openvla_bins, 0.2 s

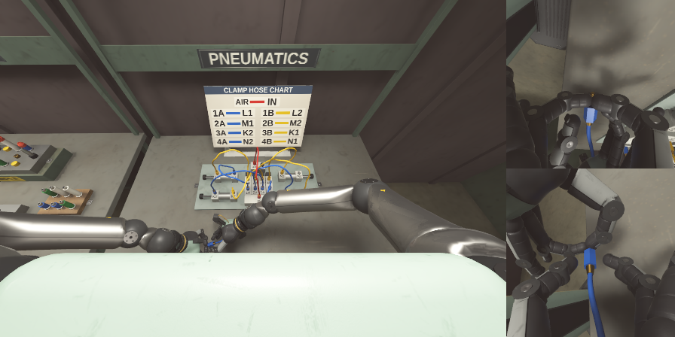R -160 299 680, -72 59 36, -2 -54 84, 30, tips 0 -25 145, 23 101 131, 0 23 146, -23 38 147. L -188 318 690, 37 44 82, -21 -82 53, 0, tips 0 10 129, 23 -92 138, 0 -6 131, -23 -84 142. Base. Head 0 57. Camera 817, 0 -54 -84

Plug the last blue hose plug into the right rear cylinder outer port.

128 128 128 128 128 128 58 128 128 128 128 128 128 128 128 128 128 140 129 128 128 128 128 128 128 0 128 128 128 128 131 130 128 129 127 128 128 128 128 128 128 128 128
